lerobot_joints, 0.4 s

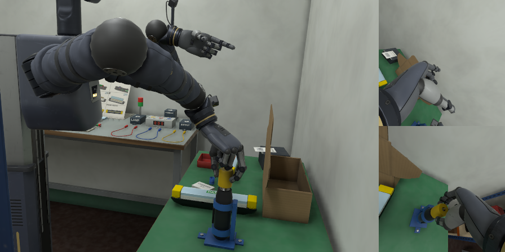R joints 113 51 -126 122 -124 76 -71, 513 -260 191, 0 0 -100, 85 -52 0, 29, tips 13 25 124, 24 69 125, 6 69 125, -10 43 56, -22 42 51. L joints 71 17 -44 132 20 -102 143, 502 -9 517, 56 -81 -14, -80 -58 17, 71, tips 15 12 123, 16 -105 124, 6 -43 75, -10 -40 66, -21 -39 60. Torso joints 726. Base. Camera 374 -1054 516, 5 97 -24, 100 -4 5
{"right_j1.pos": 113.1, "right_j2.pos": 51.1, "right_j3.pos": -125.8, "right_j4.pos": 121.5, "right_j5.pos": -124.3, "right_j6.pos": 76.2, "right_j7.pos": -71.2, "right_grip.pos": 30, "right_thumb_x.pos": 12.7, "right_thumb_y.pos": 24.9, "right_thumb_z.pos": 123.8, "right_index_x.pos": 24.5, "right_index_y.pos": 68.6, "right_index_z.pos": 125.3, "right_middle_x.pos": 6.4, "right_middle_y.pos": 68.7, "right_middle_z.pos": 125.3, "right_ring_x.pos": -10.3, "right_ring_y.pos": 43.1, "right_ring_z.pos": 55.9, "right_little_x.pos": -22.0, "right_little_y.pos": 42.1, "right_little_z.pos": 50.8, "left_j1.pos": 71.3, "left_j2.pos": 16.9, "left_j3.pos": -44.1, "left_j4.pos": 132.1, "left_j5.pos": 20.1, "left_j6.pos": -101.8, "left_j7.pos": 142.8, "left_grip.pos": 74, "left_thumb_x.pos": 15.1, "left_thumb_y.pos": 12.2, "left_thumb_z.pos": 123.0, "left_index_x.pos": 15.5, "left_index_y.pos": -105.3, "left_index_z.pos": 123.9, "left_middle_x.pos": 6.1, "left_middle_y.pos": -43.1, "left_middle_z.pos": 74.9, "left_ring_x.pos": -10.1, "left_ring_y.pos": -40.4, "left_ring_z.pos": 65.9, "left_little_x.pos": -21.4, "left_little_y.pos": -39.4, "left_little_z.pos": 60.0, "t1.pos": 726.2, "forward.pos": 0.0, "left.pos": 0.0, "turn_left.pos": 0.0}

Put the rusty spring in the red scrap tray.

{"right_j1.pos": 116.2, "right_j2.pos": 51.9, "right_j3.pos": -124.0, "right_j4.pos": 122.0, "right_j5.pos": -120.5, "right_j6.pos": 78.0, "right_j7.pos": -73.9, "right_grip.pos": 15, "right_thumb_x.pos": 16.8, "right_thumb_y.pos": 49.0, "right_thumb_z.pos": 116.7, "right_index_x.pos": 22.4, "right_index_y.pos": 55.5, "right_index_z.pos": 121.8, "right_middle_x.pos": 5.8, "right_middle_y.pos": 56.8, "right_middle_z.pos": 121.1, "right_ring_x.pos": -10.6, "right_ring_y.pos": 42.6, "right_ring_z.pos": 55.7, "right_little_x.pos": -21.5, "right_little_y.pos": 41.7, "right_little_z.pos": 51.0, "left_j1.pos": 66.7, "left_j2.pos": 18.3, "left_j3.pos": -46.9, "left_j4.pos": 133.6, "left_j5.pos": 20.3, "left_j6.pos": -94.0, "left_j7.pos": 138.8, "left_grip.pos": 46, "left_thumb_x.pos": 15.3, "left_thumb_y.pos": -7.6, "left_thumb_z.pos": 124.3, "left_index_x.pos": 15.6, "left_index_y.pos": -84.2, "left_index_z.pos": 125.1, "left_middle_x.pos": 5.9, "left_middle_y.pos": -43.4, "left_middle_z.pos": 75.3, "left_ring_x.pos": -10.0, "left_ring_y.pos": -40.3, "left_ring_z.pos": 66.5, "left_little_x.pos": -21.2, "left_little_y.pos": -39.4, "left_little_z.pos": 60.0, "t1.pos": 726.2, "forward.pos": 0.1, "left.pos": 0.0, "turn_left.pos": 0.0}
